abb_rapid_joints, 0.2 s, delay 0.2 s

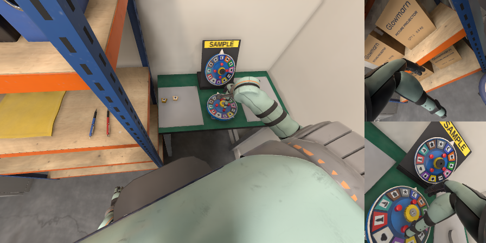R joints -9 45 2 132 49 -105 89, 353 -398 392, 0 0 -100, 83 -56 0, 81, tips 13 -9 104, 20 86 105, 5 88 106. L joints -29 16 -20 88 -19 -20 45, 177 243 81, 0 0 -100, -100 0 0, 81, tips 13 10 103, 18 -89 104, 3 -90 105. Torso joints 270. Base. Camera 100 -30 904, 39 -22 -89, -42 -91 4
T_ROB_R: MoveAbsJ [-8.5,45.4,2.4,131.5,49.4,-105.3,89.1], vmax, fine, tool0;
T_ROB_R: g_MoveTo 80.6;
T_ROB_R: Set_thumb [12.9,-8.7,103.9];
T_ROB_R: Set_index [19.6,86.1,105.1];
T_ROB_R: Set_middle [5.5,87.9,105.6];
T_ROB_L: MoveAbsJ [-29.0,15.7,-20.2,88.4,-19.5,-20.0,44.9], vmax, fine, tool0;
T_ROB_L: g_MoveTo 80.6;
T_ROB_L: Set_thumb [12.7,10.4,103.3];
T_ROB_L: Set_index [17.8,-89.0,104.3];
T_ROB_L: Set_middle [3.4,-89.5,105.2];
Set_torso [270.4];
Set_base [0.0,0.0,0.0];

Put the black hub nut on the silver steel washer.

T_ROB_R: MoveAbsJ [-13.2,53.3,12.5,119.0,54.8,-85.1,70.2], vmax, fine, tool0;
T_ROB_R: g_MoveTo 48.0;
T_ROB_R: Set_thumb [13.0,10.3,104.8];
T_ROB_R: Set_index [19.6,66.7,105.5];
T_ROB_R: Set_middle [5.5,68.9,105.6];
T_ROB_L: Set_thumb [12.8,10.3,103.3];
T_ROB_L: Set_middle [3.4,-89.5,105.3];
